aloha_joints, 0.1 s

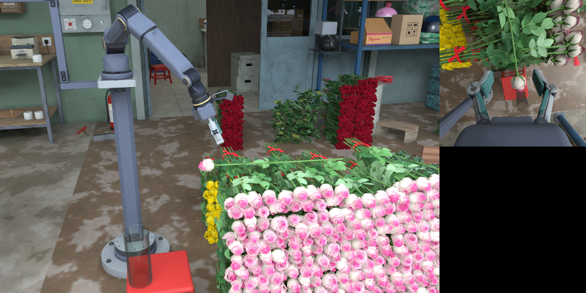R joints -12 66 31 77 -15 30 -47, 562 350 847, 3 40 -92, 99 -12 -3, 76. Camera 1821 104 1288, -92 18 -35, 20 98 -1
[-0.211, 1.156, 0.544, 1.336, -0.260, 0.525, -0.828, 0.79]

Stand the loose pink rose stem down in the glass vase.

[-0.238, 1.248, 0.577, 1.215, -0.289, 0.557, -0.915, 0.79]
